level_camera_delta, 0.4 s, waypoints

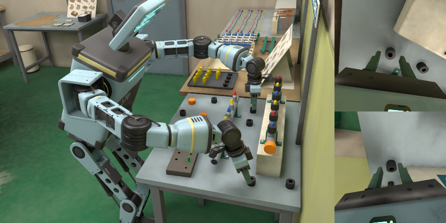R 229 812 909, 34 94 0, -2 1 100, 42. L 374 809 1433, 0 100 0, -12 0 -99, 52. Base. Camera 855, -4 49 87, 100 8 0

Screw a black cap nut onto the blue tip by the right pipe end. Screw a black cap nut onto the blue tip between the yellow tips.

R516523503500500500500 L500526499500499500500
